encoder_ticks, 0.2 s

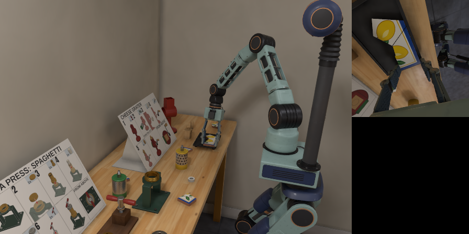R joints 58 38 21 111 -1 41 58, 388 -232 42, 3 24 -97, -99 11 -1, 60. Torso joints 322. Base. Camera 70 1398 782, 28 -90 -34, -95 -31 3
2707,2480,2291,3307,2034,2514,2703,60,322,0,0,2048

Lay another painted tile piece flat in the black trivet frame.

2707,2482,2290,3307,2034,2513,2703,75,322,0,0,2048
